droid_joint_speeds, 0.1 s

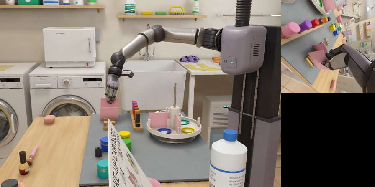R joints 102 51 54 73 -46 -32 -70, 618 -250 90, 27 -15 -95, 49 87 1, 0, tips 13 32 104, 19 44 105, 6 44 105, -8 34 51. Torso joints 833. Base. Camera 1294 948 486, -56 -79 -26, -82 58 1

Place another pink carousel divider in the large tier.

[0.16, 0.04, 0.18, 0.19, 0.09, -0.45, -0.40, 1.00, 0.000, 0.000, 0.000, 0.000, 0.000, 0.000, 0.000, 0.000, 0.000, 0.000, 0.000, 0.000, 0.000, 0.000, 0.000, 0.00]
